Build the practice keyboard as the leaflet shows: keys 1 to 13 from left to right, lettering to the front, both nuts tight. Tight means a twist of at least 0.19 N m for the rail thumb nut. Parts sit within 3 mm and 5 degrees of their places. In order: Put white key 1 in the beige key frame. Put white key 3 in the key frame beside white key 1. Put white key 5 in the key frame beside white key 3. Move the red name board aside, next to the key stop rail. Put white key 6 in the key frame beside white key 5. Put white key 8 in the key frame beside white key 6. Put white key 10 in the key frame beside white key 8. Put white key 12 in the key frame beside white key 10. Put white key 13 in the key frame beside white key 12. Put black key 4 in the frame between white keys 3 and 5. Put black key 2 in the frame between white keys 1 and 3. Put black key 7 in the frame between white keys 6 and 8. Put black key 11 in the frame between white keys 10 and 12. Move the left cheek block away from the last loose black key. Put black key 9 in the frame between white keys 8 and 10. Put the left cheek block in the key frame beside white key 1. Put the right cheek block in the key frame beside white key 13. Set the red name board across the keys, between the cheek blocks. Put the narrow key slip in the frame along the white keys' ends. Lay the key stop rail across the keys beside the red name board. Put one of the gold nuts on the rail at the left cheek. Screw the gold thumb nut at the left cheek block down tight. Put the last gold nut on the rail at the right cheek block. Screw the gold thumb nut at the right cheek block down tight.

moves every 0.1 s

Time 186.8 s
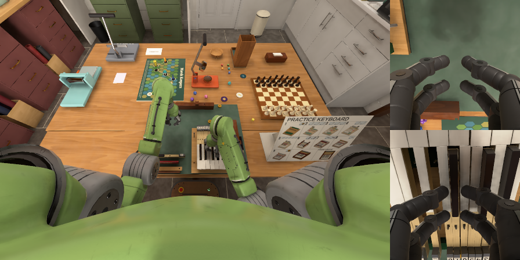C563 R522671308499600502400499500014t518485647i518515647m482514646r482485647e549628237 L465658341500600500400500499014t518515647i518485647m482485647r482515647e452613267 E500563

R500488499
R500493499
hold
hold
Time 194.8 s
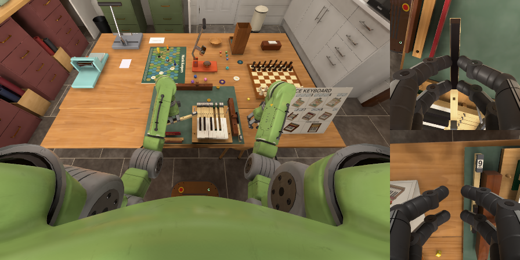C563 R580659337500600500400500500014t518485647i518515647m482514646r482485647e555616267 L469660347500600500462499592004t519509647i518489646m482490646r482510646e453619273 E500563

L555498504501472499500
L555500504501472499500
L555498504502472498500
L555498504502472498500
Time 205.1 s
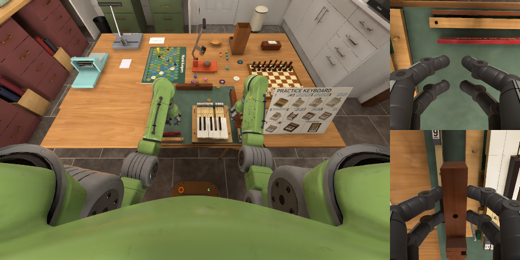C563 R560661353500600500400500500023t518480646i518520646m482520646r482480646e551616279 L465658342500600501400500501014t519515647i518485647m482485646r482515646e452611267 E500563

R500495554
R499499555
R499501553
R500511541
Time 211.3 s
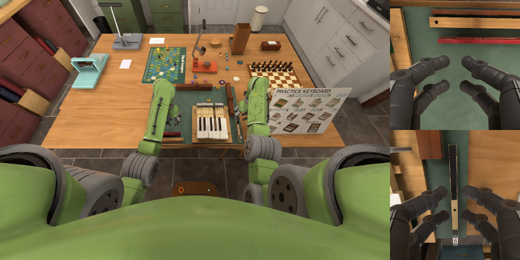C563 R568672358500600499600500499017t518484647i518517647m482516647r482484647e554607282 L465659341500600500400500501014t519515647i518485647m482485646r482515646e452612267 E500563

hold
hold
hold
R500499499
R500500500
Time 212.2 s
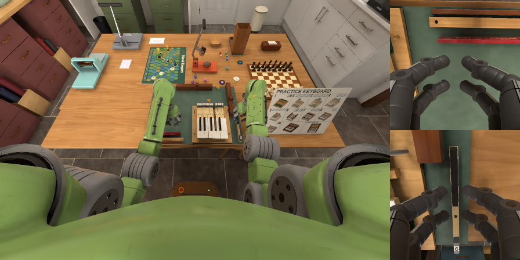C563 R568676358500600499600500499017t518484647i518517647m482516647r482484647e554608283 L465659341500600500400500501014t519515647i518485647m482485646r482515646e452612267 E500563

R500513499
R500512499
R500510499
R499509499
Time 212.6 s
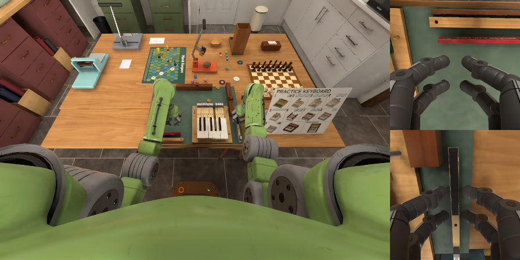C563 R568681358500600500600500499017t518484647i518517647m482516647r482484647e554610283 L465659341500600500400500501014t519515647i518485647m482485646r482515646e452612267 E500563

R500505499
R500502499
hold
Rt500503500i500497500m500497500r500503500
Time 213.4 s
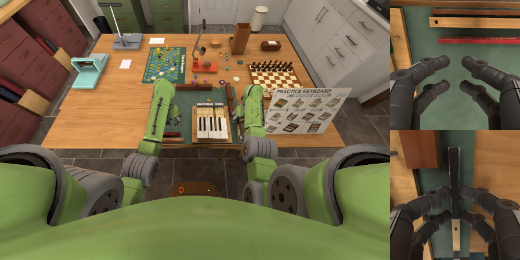C563 R568683358500600500600500499007t518489647i518512647m482512647r482488647e554611283 L465659341500600500400500501014t519515647i518485647m482485646r482515646e452612267 E500563

Ri500499500m500500499r500502500
Rt500508497i500491496m500490496r500509496
Rt500515493i500482491m500482491r500518491
Rt500519490i500475486m500475487r500524486
Ri500476487r500523487
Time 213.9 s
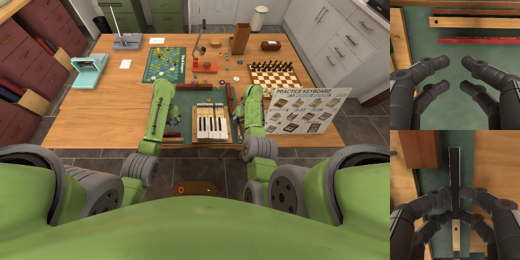C563 R568683358500600500600500499004t518490647i518511646m482511646r482490646e554611283 L465659341500600500400500501014t519515647i518485647m482485646r482515646e452612266 E500563

Rt500517491
Rr500522489
hold
R499497499
R499488499
R500478499
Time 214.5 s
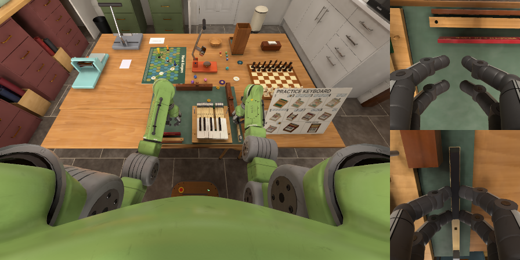C563 R568682358500600500600500499004t518491646i518511646m482511646r482490646e553611283 L465659341500600500400500501014t519515647i518485647m482485646r482515646e452612266 E500563

R500466499
R499458499
R493457498500504500500
R487464497499510500500
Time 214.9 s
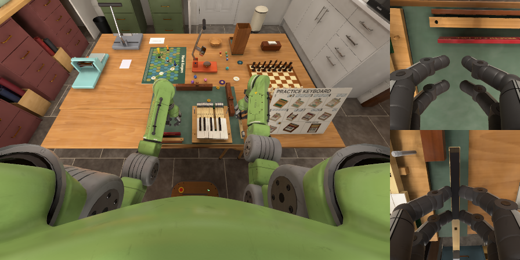C563 R567666358500600501600500497004t518491646i518511646m482511646r482490646e553605281 L465659341500600500400500501014t519515647i518485647m482485646r482515646e452612266 E500563

R486477498499521501500
R489490498499530501500
R490497498499534501500
R490498498499534501500
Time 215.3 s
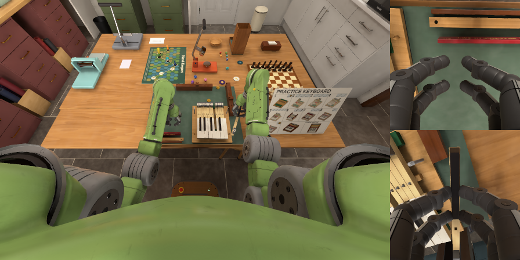C563 R562660358499600501592501460004t518491646i518511646m482511646r482490646e552605281 L465659341500600500400500501014t519515647i518485647m482485646r482515646e452612267 E500563

R488498497499534501500
R487499497500534501500
R485499497500534501500
R485499497500534501500
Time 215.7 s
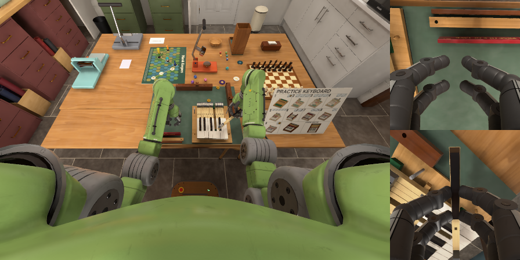C563 R557660357498600501562502421004t518491646i518511646m482511646r482490646e550608280 L465659341500600500400500501014t519515647i518485647m482485646r482515646e452612267 E500563

R485499496499534501500
R485499497499534501500
R485499497500535501500
R485499497500534501500
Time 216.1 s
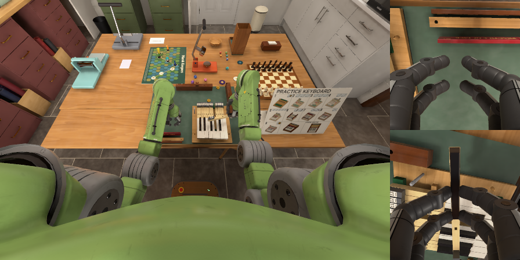C563 R550660356498600502516502401004t518491646i518511646m482511646r482490646e548611279 L465659341500600500400500501014t519515647i518485647m482485646r482515646e452612266 E500563

R485500496500534501500
R485499497500534501500
R485499497500535501500
R486498498500535501500
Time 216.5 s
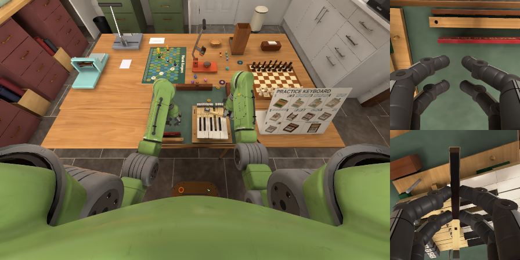C563 R545660355498600502473502404004t518491646i518511646m482511646r482490646e546615278 L465659341500600500400500501014t519515647i518485647m482485646r482515646e452612267 E500563

R485499497500534502500
R485499497500534502500
R485499497500534501500
R486499497500534501500
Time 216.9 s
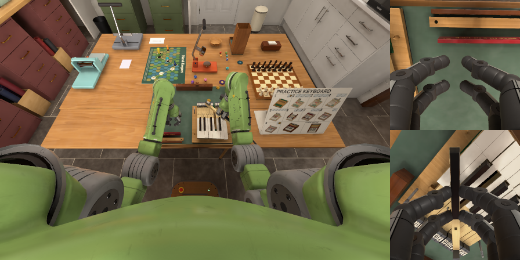C563 R538660354499600503425501433004t518491646i518511646m482511646r482490646e544618278 L465659341500600500400500501014t519515647i518485647m482485646r482515646e452612267 E500563

R489499497500534501500
R493499498500534501500
R495499498500534501500
R495500498501531501500
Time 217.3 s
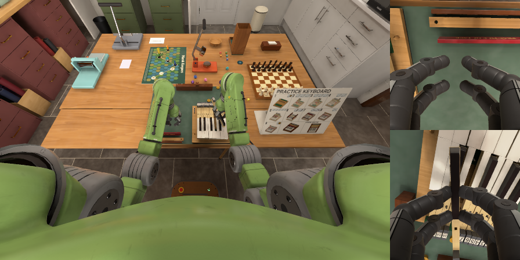C563 R535660354499600504403500477004t518491646i518511646m482511646r482490646e543620278 L465659341500600500400500501014t519515647i518485647m482485646r482515646e452612267 E500563

R490504498501523501500
R486508497500513500500
R487512497500506500500
R493514498
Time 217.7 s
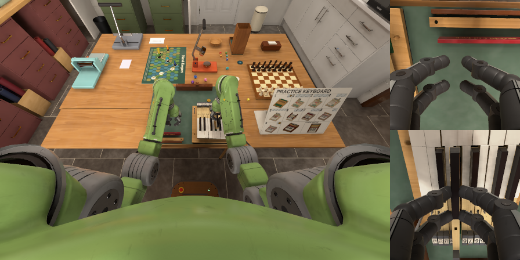C563 R530664353500600504400500500004t518491646i518511646m482511646r482490646e541623277 L465659341500600500400500501014t519515647i518485647m482485646r482515646e452612267 E500563

R497509499
R499503499
hold
hold
hold
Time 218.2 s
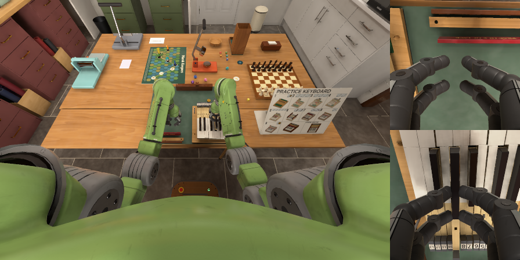C563 R529667353500600504400500501004t518491646i518511646m482511646r482490646e541624277 L465659341500600500400500501014t519515647i518485647m482485646r482515646e452612266 E500563

R500501499501499500500
R501503500502499501500
R501505499502499501500
R501505499
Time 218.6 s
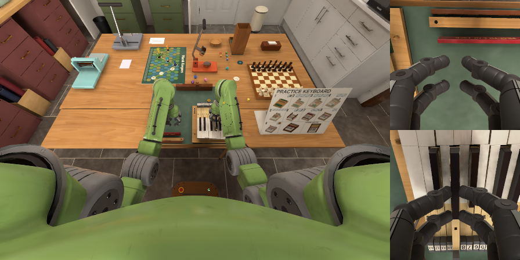C563 R529668353499600505400499499004t518491646i518511646m482511646r482490646e541625276 L465659341500600500400500501014t519515647i518485647m482485646r482515646e452612266 E500563

R500505499
R500504499t500516492i500476487r500523487
R500504499
R500504499
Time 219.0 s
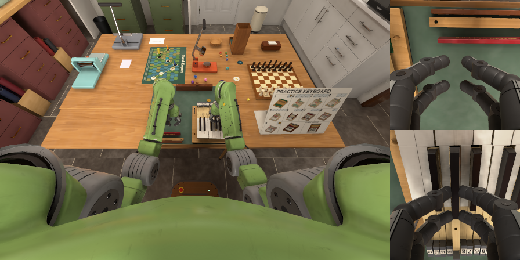C563 R529670353499600506400499499004t518491646i518511646m482511646r482490646e541626276 L465659341500600500400500501014t519515647i518485647m482485646r482515646e452612267 E500563

R500505499
R500505499499500500500
R500504500
R500502500499500500500
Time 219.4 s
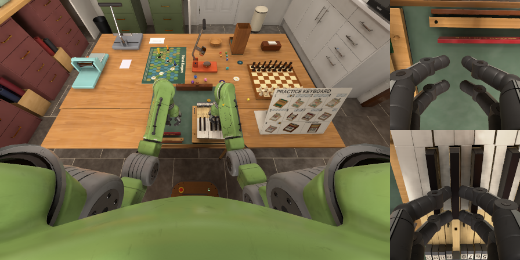C563 R529673353499600505400499499004t518491646i518511646m482511646r482490646e541627276 L465659341500600500400500501014t519515647i518485647m482485646r482515646e452612267 E500563

hold
hold
hold
Rt500510496i500485494m500485494r500514494
Rt500502499i500497499m500497499r500503499
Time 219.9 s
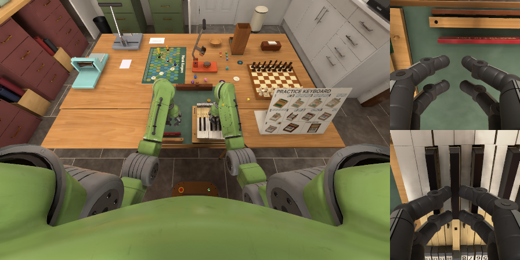C563 R529673354499600504400499499004t518491646i518511646m482511646r482490646e541627277 L465659341500600500400500501014t519515647i518485647m482485646r482515646e452612267 E500563

Rt500499500i500501500m500501500r500499500
Rt500499500i500501500m500501500r500499500
Rt500498499i500502499m500502499r500498499
Rt500498499i500502499m500502499r500498499
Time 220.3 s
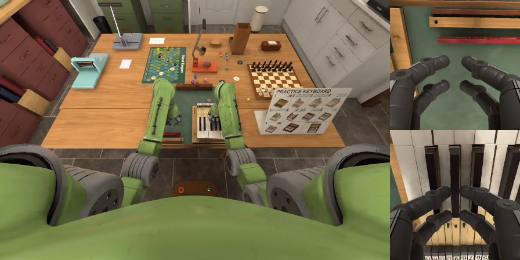C563 R529673354499600504400499499009t518488647i518513647m482513647r482488646e541627276 L465659341500600500400500501014t519515647i518485647m482485646r482515646e452612266 E500563

Rt500498500
Rt500498500i500501500m500501500r500498500
Rm500501501r500498501
Rt500499500i500500501
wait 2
R500490499t500499500 L496492499
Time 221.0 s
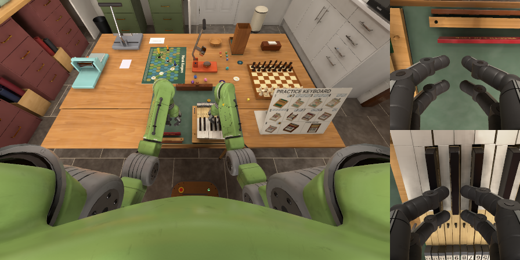C563 R529673354499600504400499499013t518486646i518515647m482515647r482485647e541627276 L465659341500600500400500501014t519515647i518485647m482485646r482515646e452612267 E500563

R501481500 L491485499
R505472505 L479488500
R511471513499500500500 L469497501
R520479525 L466502502
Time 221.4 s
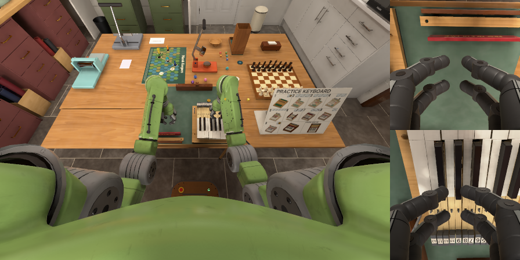C563 R531665355499600504400499499014t518485646i518515647m482515647r482485647e541622280 L459655342500600501400500501014t519515647i518485647m482485646r482515646e450611267 E500563

R527491535t500497500i500503500m500503500r500497500 L470505502
R531498539499500499500t500491500i500509500m500509500r500491500 L479508501
R532500540499500499500t500489500i500512500m500512500r500488500 L488510500
R533500539 L495506499
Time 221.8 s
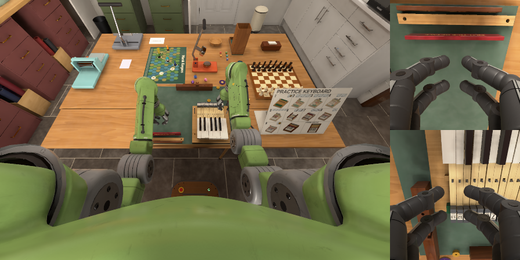C563 R544661372499600501400499499028t518477646i518521647m482522647r482479647e545615295 L448659342500600500400500501014t519515647i518485647m482485646r482515646e448613266 E500563

R533499538500501500500
R531499537500501500500
R528501535 L500499499
R522508528501500499500
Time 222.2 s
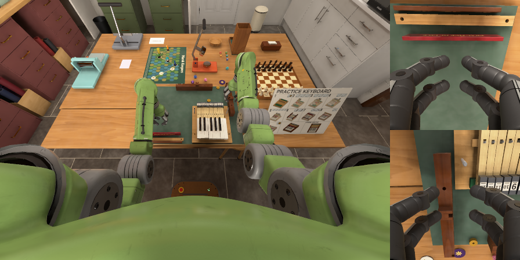C563 R556662388499600499400499500037t518473646i518527647m482527647r482473647e551603311 L447659342500600501400500501014t519515647i518485647m482485646r482515646e447613266 E500563

R516514520
R508517510
R503515503
R500509499
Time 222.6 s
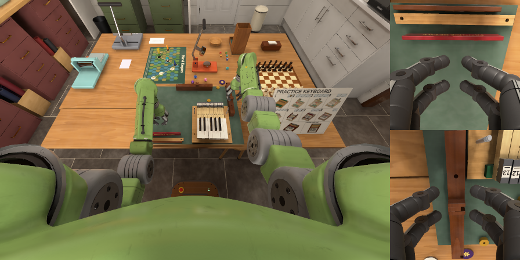C563 R561668393500600499400500500037t518473646i518527647m482527647r482473647e553597317 L447659342500600500400500501014t519515647i518485647m482485646r482515646e447613266 E500563

hold
R499500498
hold
R499501499
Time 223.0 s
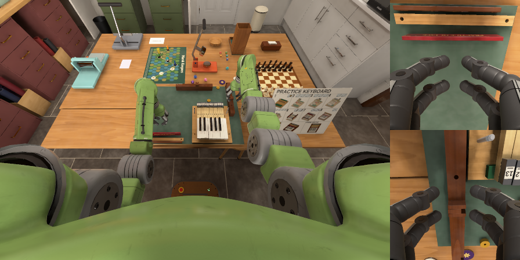C563 R561669394500600500400500500037t518473646i518527647m482527647r482473647e553597317 L447659342500600500400500501014t519515647i518485647m482485646r482515646e447613266 E500563

R498508499
R498516498
R498519497
R499516498
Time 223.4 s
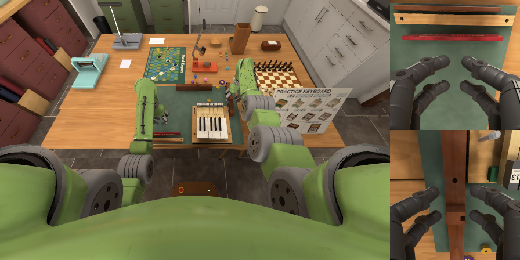C563 R560674394500600500400500500037t518473646i518527647m482527647r482473647e553596318 L447659342500600500400500501014t519515647i518485647m482485646r482515646e447613266 E500563

R499515499
R500512498e501474513
R500506497e501480509
Re500492503
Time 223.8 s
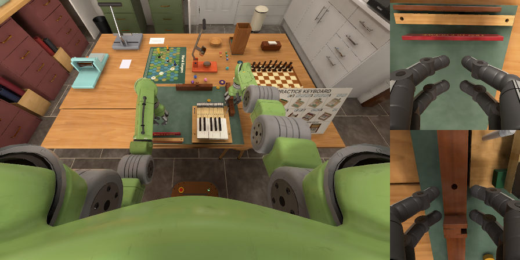C563 R560680394500600500400500500037t518473646i518527647m482527647r482473647e554589322 L447659342500600500400500501014t519515647i518485647m482485646r482515646e447613266 E500563

hold
Rt500502500i500497500m500497500r500503500
Rt500504500i500495500m500495500r500505500
Rt500504500i500495500m500495500
